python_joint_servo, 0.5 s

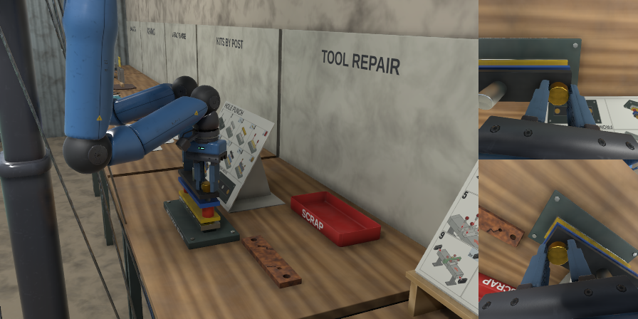R joints -21 -16 125 0 -109 -23, 311 -128 147, 0 0 -100, -69 72 0, 30. L joints -33 -11 121 0 -110 22, 313 62 148, 0 0 -100, 19 98 0, 30. Torso joints 838. Base. Camera -29 -1218 569, 35 89 -29, 93 -37 0
right.servo_j([-0.364, -0.281, 2.178, -0.002, -1.898, -0.400])
right.gripper.move(0.030)
left.servo_j([-0.582, -0.193, 2.108, 0.001, -1.913, 0.392])
left.gripper.move(0.030)
torso.move(0.838)
base.move(0.000, 0.000, 0.000)

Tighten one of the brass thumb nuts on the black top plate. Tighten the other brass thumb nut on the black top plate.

right.servo_j([-0.360, -0.284, 2.180, 0.001, -1.897, 0.701])
right.gripper.move(0.000)
left.servo_j([-0.589, -0.193, 2.107, -0.005, -1.908, -0.707])
left.gripper.move(0.000)
